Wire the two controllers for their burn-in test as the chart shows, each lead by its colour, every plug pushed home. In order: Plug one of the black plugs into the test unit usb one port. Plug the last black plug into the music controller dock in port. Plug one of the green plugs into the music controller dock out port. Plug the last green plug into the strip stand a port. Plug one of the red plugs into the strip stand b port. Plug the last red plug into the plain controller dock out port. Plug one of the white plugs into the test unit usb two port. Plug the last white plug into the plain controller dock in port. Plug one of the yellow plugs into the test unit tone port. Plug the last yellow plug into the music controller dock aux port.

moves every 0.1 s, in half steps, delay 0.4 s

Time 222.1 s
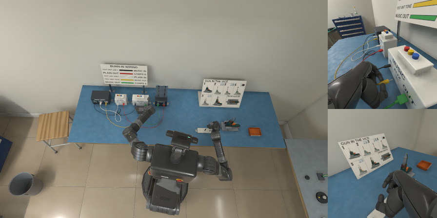C561 R621885432465577554584500554010t518529606i518565608m506543574r490540566l479539560e636881322 L460921488498587550600500504000t518465606i519445608m507455562r490457556l478459551e447871398

L497498512498498499500
L497498523496494500500
L497496521
L500498509497498501500
L498498505
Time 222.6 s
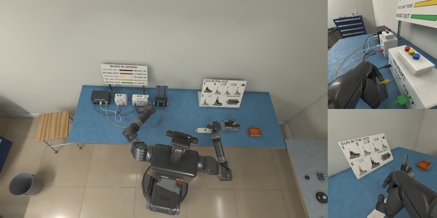C561 R620886432465577554584500554010t518529606i518565608m506543574r490540566l479539560e636881322 L460921488497587550600500505000t518466606i519445608m507455562r490457555l478458551e447871398

L500498504
hold
hold
hold
hold
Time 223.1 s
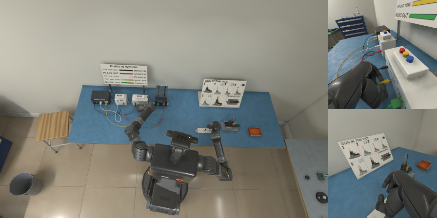C561 R621886432465577554584500554010t518529606i518565608m506543574r490540566l479539560e636881322 L459921492496588547600501508000t518466606i519445608m507455562r490457555l478458551e451869402

Lt500494497i501505497m500500501r500500501l501501500
L497498501498500499500t501491496i502508495l501501501
Lt501490495
L499496502498500499500i502510494
L501494503496500500500t501488494i501512493r500500499l500500499
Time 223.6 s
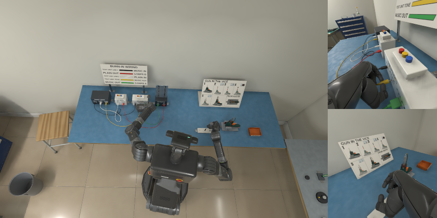C561 R620885432465577554584500554010t518529606i518565608m506543574r490540566l479539560e636881322 L459920492496588547600501508000t518466606i519445608m507455562r490457555l478458551e452869402

L502494505494500499500t502485492i501514491m500500499
Lt503483491i501515490
L501498507t503482489i502517488
L500500509t504480488i503519487
L499500513502500501500t505479487i505519485
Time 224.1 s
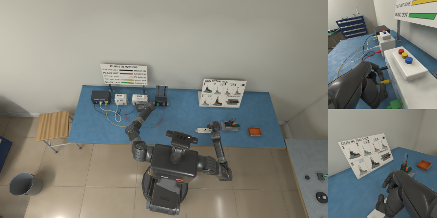C561 R620885432465577554584500554010t518529606i518565608m506543574r490540566l479539560e636881322 L459920492496589545600501508000t517465606i521445608m507455563r490457556l478459551e452868403

L498500514
L499498517
L498498519503500499500
L500496520
hold
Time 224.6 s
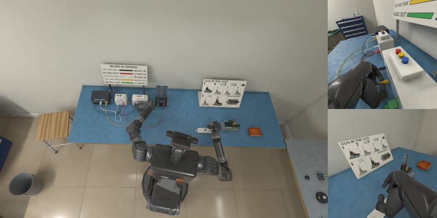C561 R621885432465576554584500554010t518529606i518565608m506543574r490540566l479539560e636881322 L459920494496590544600501508000t517464606i519445609m507455562r490457556l478459551e454868404

L499498513
L500496511502502501500
hold
hold
L499496506500502500500
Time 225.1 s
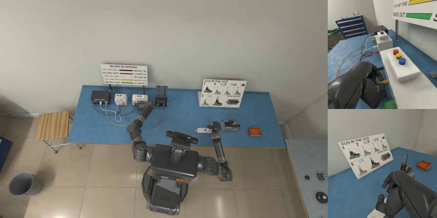C561 R620885432465576554584500554010t518529606i518565608m506543574r490540566l479539560e636881322 L459920495496589545600500508000t516464606i519445609m507455562r490457556l478459551e455867405

L497498503500504500500
L496498498500506500500
L498498495500506500500
L498498495
Lt504481489i504518487l500499500
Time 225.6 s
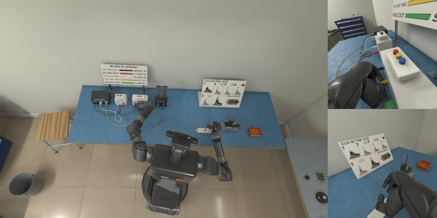C561 R620885432465576554584500554010t518529606i518565608m506543574r490540566l479539560e636881322 L459920495496589545600501507000t516464606i519445609m507455562r490457556l478459551e455867405

Lt503485491i503515489
Lt503489494i503512492m500499499
Lt502492496i502508495
Lt500497499i500503499m500501500
Lt499500500i500499500m500501501
L498498499t499501500i499499500
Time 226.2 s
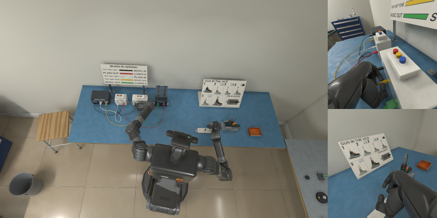C561 R621886432465577554584500554010t518529606i518565608m506543574r490540566l479539560e636881322 L459920495498589545600501503000t518464606i519445609m507455562r490457556l478458551e453868404

Lt500502500i500498500
Lt500502500i499497500
Lt500506500i499492499m500500502r500501501l500501501
Lt500508500i499492499m500501506r500501502l500501503
Lt500504500r500502506l501502505
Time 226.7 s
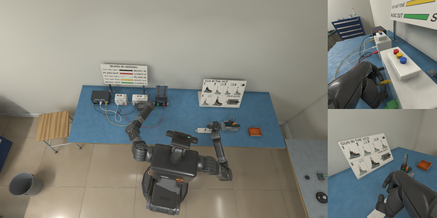C561 R621886432465577554584500554010t518529606i518565608m506543574r490540566l479539560e636881322 L459920495497589545600501504002t518466607i519444609m507456562r490457556l478458551e452868404

Lt500499500i500498500m500500506r500501504l502503504
Lt500498500m500500506r500503504l501501505
Lr500502504
Ll500500503
Lm500500501
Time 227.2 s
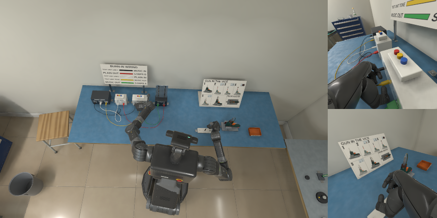C561 R620885432465577554584500554010t518529606i518565608m506543574r490540566l479539560e636881322 L459920495497589545600501504012t518473607i518435608m507457568r490459560l478460554e452868404

L499492497r500499501
L498470484r500499501l500500501
L497446466m500500501r500499501
L498432445503500499500r500499501e441496474
L498430429e435496469
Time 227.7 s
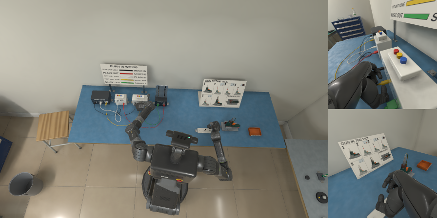C561 R620886432465577554584500554010t518529606i518565608m506543574r490540566l479539560e636881322 L459920495498589545600501504010t518471607i518435608m507457573r490461564l479461559e452868404

L497434418506500501500e436498461
L498436414511500500500e441500456
L498436414513498499500e445498456
L499440417513498499500e452496459
L497450431511498500500e464494469
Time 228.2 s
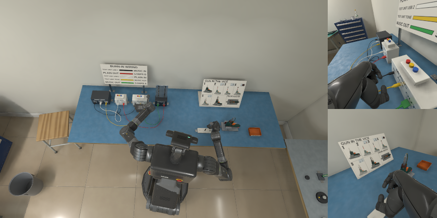C561 R620886432465577554584500554010t518529606i518565608m506543574r490540566l479539560e636881322 L459906483498588547600501504010t518471607i518435608m507457574r490460566l478461560e442867399

L502458446509500500500e461472489
L504462456509500500500e444420519
L500464454509500500500e438378536
L496464450506498501500e447368536
L494474460504498500500e469406521
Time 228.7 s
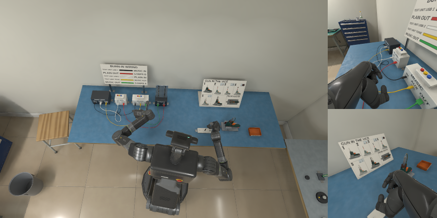C561 R620885432465576554584500554010t518529606i518565608m506543574r490540566l479539560e636881322 L459892464497583556600500504010t518471607i518435608m507457574r490460566l478461560e428867388

L495486481e487454510
L498496495
hold
hold
hold
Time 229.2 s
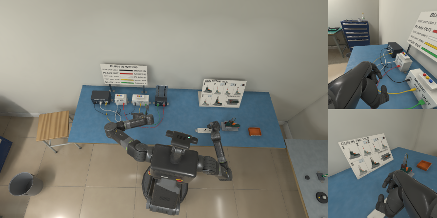C561 R620885432465577554584500554010t518529606i518565608m506543574r490540566l479539560e636881322 L458883452497578562600500505010t518471607i518435608m507457574r490460566l478461560e416842394

hold
L503498499
hold
L501498498
hold
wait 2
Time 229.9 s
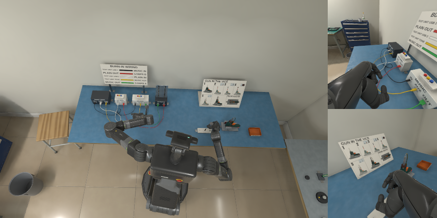C561 R620885432465577554584500554010t518529606i518565608m506543574r490540566l479539560e636882322 L458883452497578562600500505010t518471607i518435608m507457574r490460566l478461560e416841394

hold
hold
hold
hold
hold
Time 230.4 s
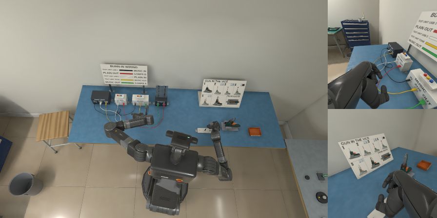C561 R620885432465577554584500554010t518529606i518565608m506543574r490540566l479539560e636882322 L459883452497578562600500505010t518471607i518435608m507457574r490460566l478461560e415841394

hold
hold
hold
hold
hold
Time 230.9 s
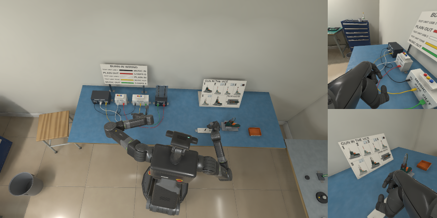C561 R620885432465577554584500554010t518529606i518565608m506543574r490540566l479539560e636882322 L459883452497578562600500505010t518471607i518435608m507457574r490460566l478461560e415841394

done
